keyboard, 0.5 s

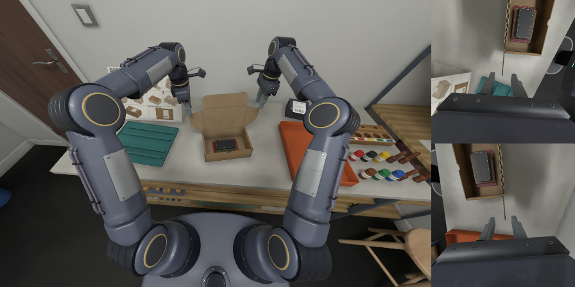R 205 417 559, -10 99 -1, -13 0 99, 36. L -119 417 517, 10 99 2, 14 0 -99, 36. Base. Camera 649, 0 79 61, 100 0 0

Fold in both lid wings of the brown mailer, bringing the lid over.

R> f13 s1 L> d2 f13 s1
